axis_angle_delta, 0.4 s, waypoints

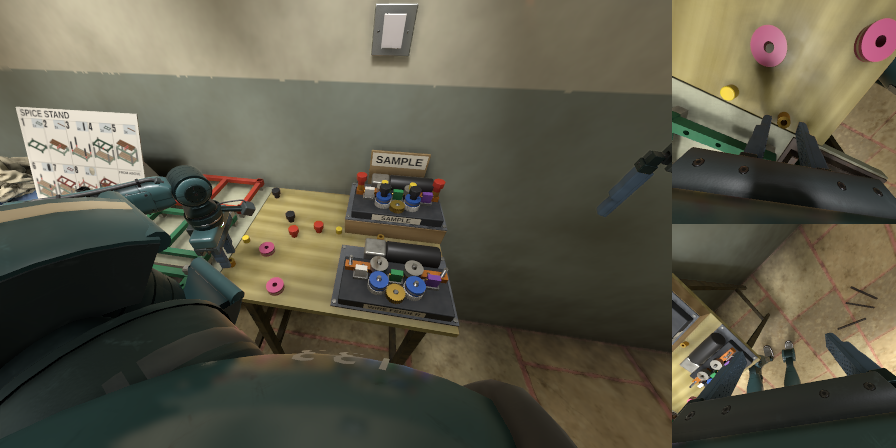R 546 -194 263, 0 0 -100, 0 -100 0, 110. L 221 468 35, 0 0 -100, -75 -66 0, 35. Base. Camera 96 48 479, 59 42 -69, 58 -81 0

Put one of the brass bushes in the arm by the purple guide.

right position: 0.0 0.0 0.0
left position: 0.0 0.0 -1.9; rotation: 0.39 -0.91 0.17 0.1
